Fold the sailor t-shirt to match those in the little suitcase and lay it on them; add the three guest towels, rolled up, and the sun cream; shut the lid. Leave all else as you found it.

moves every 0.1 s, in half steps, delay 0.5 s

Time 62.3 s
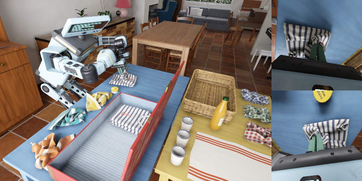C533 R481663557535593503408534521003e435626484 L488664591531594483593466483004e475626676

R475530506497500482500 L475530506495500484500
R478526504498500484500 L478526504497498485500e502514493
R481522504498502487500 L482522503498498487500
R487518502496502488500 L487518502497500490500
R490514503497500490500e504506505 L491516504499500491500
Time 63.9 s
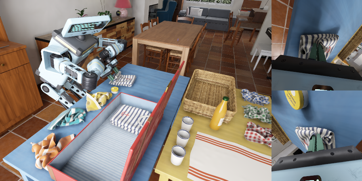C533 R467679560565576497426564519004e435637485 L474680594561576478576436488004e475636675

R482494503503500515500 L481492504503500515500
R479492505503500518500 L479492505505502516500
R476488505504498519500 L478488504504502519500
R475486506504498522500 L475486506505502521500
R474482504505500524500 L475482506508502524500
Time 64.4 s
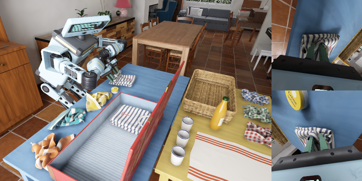C533 R465678560560580497422559519018e435636485 L472679594556580478579440488017e475636675

R475474506504500526500 L475474506507502527500
R481458504506498528500 L481460504507500530500
R490444503505498531500 L488446504507500530500
R502432499506498532500e502458503 L500432500507502530500
R510430497507498530500 L510430497507502530500
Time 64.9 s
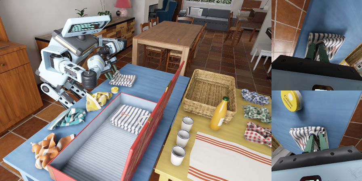C533 R460675561546589501413545521018e435634484 L466676596542589481588455484017e475634676

R510454497504500519500 L509454499504502519500e500470500
Le500486503
R500500500500500500500
hold
hold
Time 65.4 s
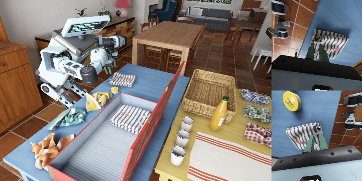C533 R457660562519598506404518521018e436627484 L463662596516598486597482481017e476627676

hold
L502500499
L502502499
hold
hold
hold
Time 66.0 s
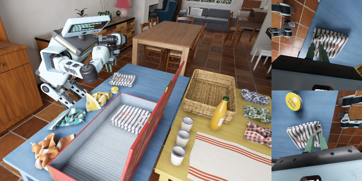C533 R458657561514599508403512521018e436624485 L464658596510599487597487480017e476624675

R508502504500514503540 L507500512501500502529
R519506509501528504540 L512500523
R521508512501532504540 L514502529501500504500
R520506510498534504540 L513502528501500504500
R521506509498534504540 L513500528501500504500
R523506511501532504539e509482516 L512500526
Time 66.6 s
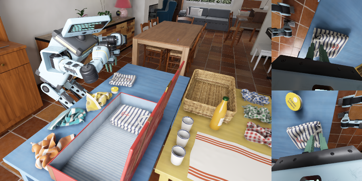C533 R458657561514599508403512521018e436624485 L464658596510599487597487480017e476624675

R521506512501532504500e505470511 L512502526502500503500
R520504510501534504500e507480512 L513502528502500503500
R520506510501532504500e509494516 L513502528501500504500
R520508510501532504500 L513502528
R520506510501532504500 L513502528501500504500
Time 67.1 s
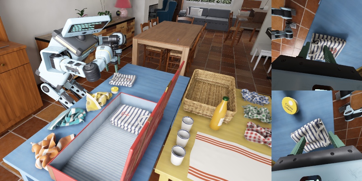C533 R463658564511599503413508548085e439624490 L467659603507599487598491480046e474625683

R520506510501532504500 L513500528
R521506512501532504500 L513500528502500503500
R520506510499534506500 L510502527502500503500
R520508510499534506500 L512502526
R521506512501532504500 L513502528500500503500
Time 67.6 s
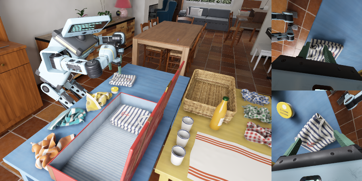C533 R469660567507600501434504575110e442620495 L471659611503599488598495480046e470627692

R521506512500532503500 L513502528501500504500
R520508510500532503500 L512502526
R519516509501532502500 L513502521501500502500
R516524508500530500500e503506508 L513502518
R516528508500528500500e503508508 L512502516
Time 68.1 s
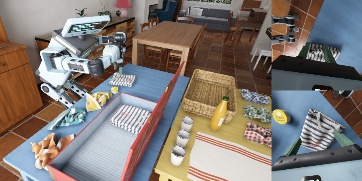C533 R474662570502600500458501591110e444620500 L474659618500599489598497480046e468628697

R516528508500528500500e503510508 L512502516
R516530508500528500500 L512502513
R515528507500528500500 L512502513
R513528508500528500500 L512504516
R513526508499526498500 L511504515
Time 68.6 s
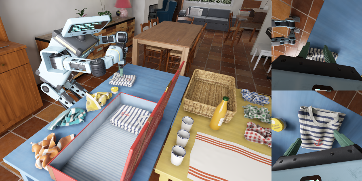C533 R480666572500600500489500599110e447622505 L477660625498599490598500480046e464629703

R509516506500516497500 L506502508
hold
hold
hold
hold
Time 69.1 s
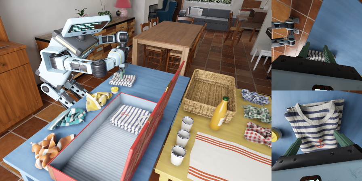C533 R483673574499600500513500599110e448625507 L480661629498599490598500480046e463629705

hold
L500498500
R502500499
hold
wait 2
R500506500
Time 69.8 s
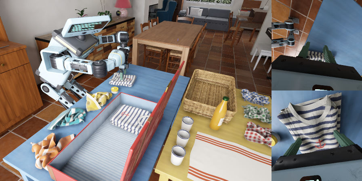C533 R485675575501600500520500598110e448626508 L481661630498599490598500480046e462629706

R500516500
R500524500
R500524500
R500520500
R500514500
R500508500
